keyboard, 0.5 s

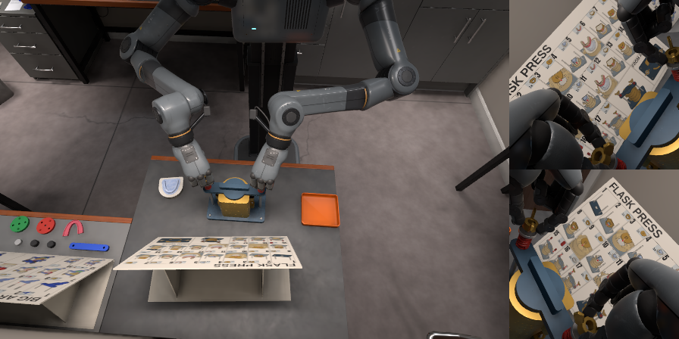R -145 728 393, 1 100 1, 43 0 -90, 5, tips 16 30 123, 25 60 125, 6 44 69, -13 41 61. L 19 729 382, 0 100 0, 42 0 91, 6, tips 16 -30 123, 25 -60 125, 6 -44 69, -13 -40 61. Base. Camera 926, 0 86 50, 100 0 0

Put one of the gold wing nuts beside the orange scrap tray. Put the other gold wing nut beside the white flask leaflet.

R> r10 x5 middle 0 0 -4 ring 0 1 -3 L> r9 x6 middle 0 0 -4 ring 0 -1 -3
